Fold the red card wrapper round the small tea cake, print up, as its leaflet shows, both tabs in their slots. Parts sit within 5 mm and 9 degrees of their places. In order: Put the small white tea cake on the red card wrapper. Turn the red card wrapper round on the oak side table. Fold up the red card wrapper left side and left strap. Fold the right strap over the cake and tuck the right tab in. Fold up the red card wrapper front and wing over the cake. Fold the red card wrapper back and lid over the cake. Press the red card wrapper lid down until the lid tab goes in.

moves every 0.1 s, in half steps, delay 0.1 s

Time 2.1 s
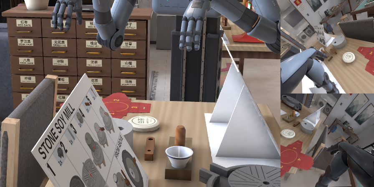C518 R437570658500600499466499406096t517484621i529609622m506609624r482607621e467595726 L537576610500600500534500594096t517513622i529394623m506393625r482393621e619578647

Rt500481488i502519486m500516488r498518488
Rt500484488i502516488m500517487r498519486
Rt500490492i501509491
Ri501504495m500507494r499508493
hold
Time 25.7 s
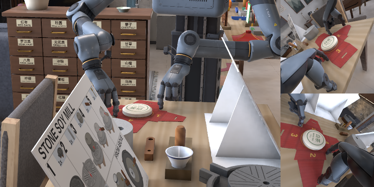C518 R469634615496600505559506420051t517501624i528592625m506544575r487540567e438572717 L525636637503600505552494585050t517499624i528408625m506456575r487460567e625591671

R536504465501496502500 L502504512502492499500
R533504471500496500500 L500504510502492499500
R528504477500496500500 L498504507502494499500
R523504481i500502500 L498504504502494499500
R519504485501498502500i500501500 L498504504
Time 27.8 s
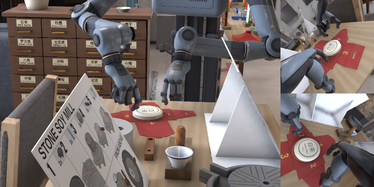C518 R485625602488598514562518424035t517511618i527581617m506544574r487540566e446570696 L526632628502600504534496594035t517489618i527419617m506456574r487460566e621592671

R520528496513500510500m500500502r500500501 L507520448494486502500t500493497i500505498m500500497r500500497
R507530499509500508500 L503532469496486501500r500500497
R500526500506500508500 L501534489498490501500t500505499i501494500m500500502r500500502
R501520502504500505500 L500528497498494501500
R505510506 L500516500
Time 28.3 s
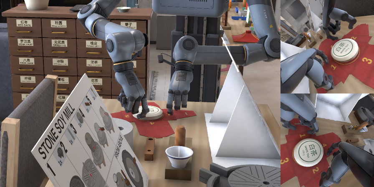C518 R489632601479594526559533427036t517510614i527582615m506544575r487540567e453570688 L528638615500600501521499598028t517484614i527422615m506456573r487460565e618593670

R506504511 Lt500506500
R505502512 Lt500506500i500496500
R503504513 L503510503499500498500t500507501
R502502509 Lt500507501i500496501
Lt500507501i500496501
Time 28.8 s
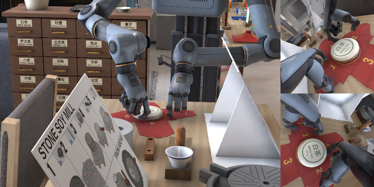C518 R491633604479594526559534427036t517510614i527582615m506544575r487540567e452571690 L528638615500600500520500598033t517487613i527419614m506456574r487460567e618593670

Lt500507501
Lt500507501
Li500498501
hold
R500494497 L501502504t499506502
R500486497 L501488504
R496482501497502497500 L501474502499502498500t499503501
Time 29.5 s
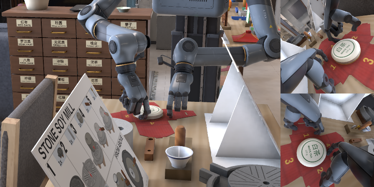C518 R491632604479594526559534427036t517510614i527582615m506544575r487540567e452571690 L528638615500600500520500598040t517492614i527416615m506456574r487460567e618593670

R488482507489506493500 L504462499496508498500t500497500i500501500
R482488512484510490500 L519466495493516498500t500495499i500502499
R474496516483512488500 L540478486492520496500e555474488
R471502516483512488500 L552490481492520496500e565468491
R472504513483510488500 L553498480492518496500
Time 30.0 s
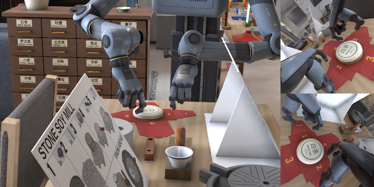C518 R487629606487598517556522420036t517510614i527582615m506544575r487540567e447573699 L533631613502600495530504595038t517491614i527417615m506456574r487460567e625590668

R478510511484510487500 L546506483493516498500
R486516509486510489500 L534510488493514498500
R492518506487508490500 L521514491493512498500
R497516503489506493500 L509518495496508498500
R498510501 L503516500499506498500
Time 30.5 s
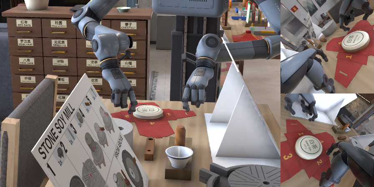C518 R482632608498600503549503413036t517510614i527582615m506544575r487540567e444577712 L543632609503599488544510589037t517490614i527417615m506456574r487460567e637583669

R500504500497500500500
R500502500499500498500 L500502500
hold
L500500500
R500506500 L502506499
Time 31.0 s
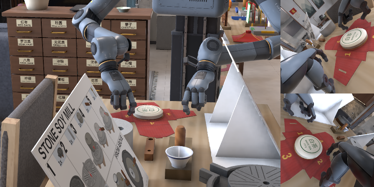C518 R482633608500600500548500412036t517510614i527582615m506544575r487540567e444578714 L544634609503599487546510588037t517490614i527417615m506456574r487460567e637583669

R499518498 L500518497498498501500
R497524500 L500524497
R498522501 L502522499
R500514500 L501514502
L500514500
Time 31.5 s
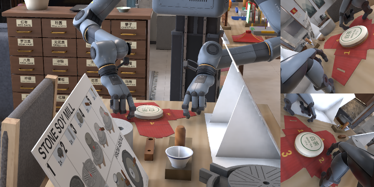C518 R482636608500600500548500412036t517510614i527582615m506544575r487540567e445578714 L544637608503599486546511588037t516490613i527417615m506456574r487460567e637584670

Lt501501501
hold
Lt502501502
L499510498
R500510500 L490508498t503502502
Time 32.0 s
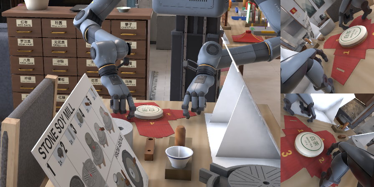C518 R482637608500600499548499412036t517510614i527582615m506544575r487540567e445579713 L544638609503599487546510588036t516489613i527417615m506456574r487460567e637584670

Ri500501501 L486506499
L486508499
Rt501500500 L490506498
L494502499t505500501
L496494501t505499501
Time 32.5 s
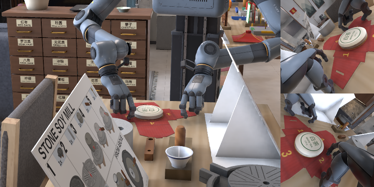C518 R482637608500600499548499412037t517510614i527582615m506544575r487540567e445579713 L542637608504599487546510588038t515492614i527417615m506456574r487460567e635585669

Ri500502501 L494480499t506499501e505494493
L489462499t505498500
Ri500503501 L480450498t504497499
L469448497t504496499
L457450494
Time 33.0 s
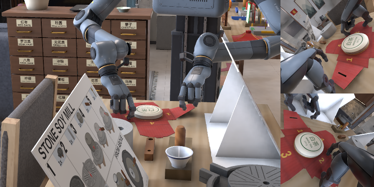C518 R482637607500600499548499412036t517510614i527581615m506544575r487540567e445578714 L539627608503599486546511588039t517492615i527417615m506456574r487460567e633584665

Ri500503501 L447458492t505496499
L439472488
Ri500504501 L436486488t503498499e443508469
L437506489500500500500t501499500
L451528491
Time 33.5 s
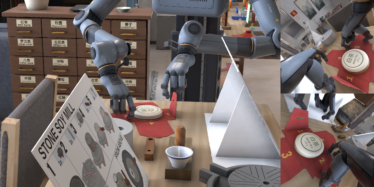C518 R482637608501600499548499412036t517510613i527582615m506544575r487540567e445578714 L523621606503599487546510588035t520489613i527417615m506456574r487460567e619586658

L481548495t498500500
R501510502 L504558499t498501500
L514554501t498501500
Rt500499501 L517544502
L518536500
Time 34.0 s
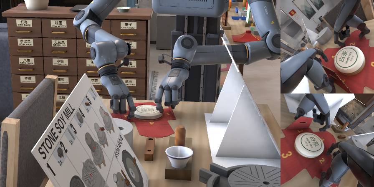C518 R482637608500600499548499412036t517510613i527582615m506544575r487540567e445578714 L523634606503599486546511588036t517490613i527417615m506456574r487460567e619588661

Ri500504502 L513526500
L507518499
R498510501 L502510499
Ri500505501
hold
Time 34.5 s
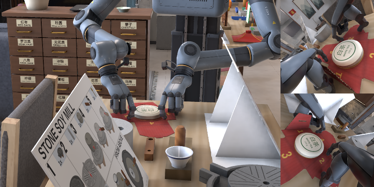C518 R482636608501600499548499413036t517510614i527582616m506544575r487540567e445578714 L525638606503599486546511588036t517489613i527417615m506456574r487460567e620589662

Lt500501501
hold
Rt500499500 L497506497500498500500
L490506498
L486506499500498500500t500501501e488502492
L487506497
L492504496
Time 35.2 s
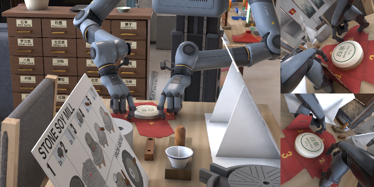C518 R482636608500600499548499413036t517510614i527582615m506544575r487540567e445579714 L523638606503599487545511589037t515490613i527417615m506456574r487460567e618589661

Rt500499500i501505500 L495500497t503500501
L496494498t504499501
L496488498
L493482498t504498500
L487480497t504498500
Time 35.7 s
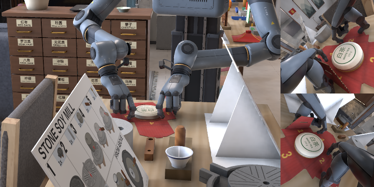C518 R482637608500600499548499413037t517510613i527584615m506544575r487540567e445579714 L523636606503599487545510589038t516491614i527417615m506456574r487460567e618589661

L485478497497492505500
Ri500503501 L486478496493482514500
L491484495490478516500t503498500
L493490495490480516500
L495496497491482515500t502498499
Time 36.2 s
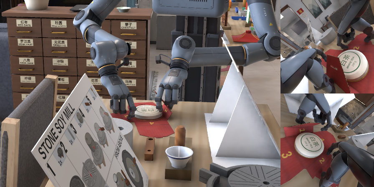C518 R482637608500600499548499413037t517510613i527584615m506544575r487540567e445579714 L520631605497598482535518592038t518491614i527417615m506456574r487460567e616591663

Ri500502501 L497498497491482515500
L499498498491482515500
L502498499493482516500t500499500
L504500502493482516500
Ri500502502 L504502502491482515500
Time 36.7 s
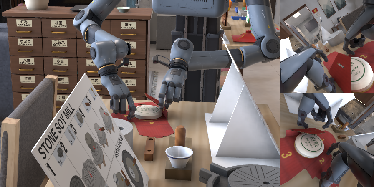C518 R482637607500600499548499412037t517510613i527584615m506544575r487540567e445579714 L520630605487596474516528595036t519489614i527417615m506456574r487460567e615594669

Ri500501502 L504504505493482514500t500499500e498506517
L504504507493482511500t499500500
L503504510494484508500
Ri500502501 L503504510492484506500
L501504520494486505500t500501500
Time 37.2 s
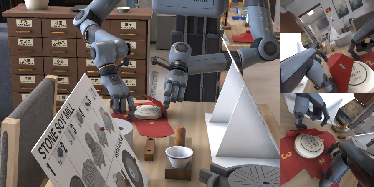C518 R482636607501600499548499413037t517509614i527583616m506544575r487540567e445579714 L521630607481591463495536593035t517489614i527417615m506456574r487460567e613596676

Rt500501500 L496502537t500502500
L491502543500502500500
Ri500502500 L488504539504512499500
L489504522507520499500
L492506506510528497500
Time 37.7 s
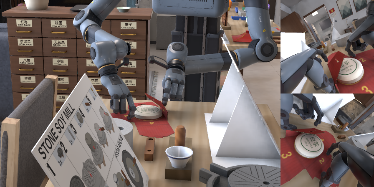C518 R482636607501600499548499413037t517510614i527583615m506544575r487540567e445579714 L519631616479591464496536593037t517490614i527417615m506456574r487460567e615597680

L493508498512530495500e530484473
Ri500501501 L493508495513528497500
R498504501i500500501 L493512495510520497500
R496490501 L496518495506512498500
R489484496500492500500 L499518496504506499500
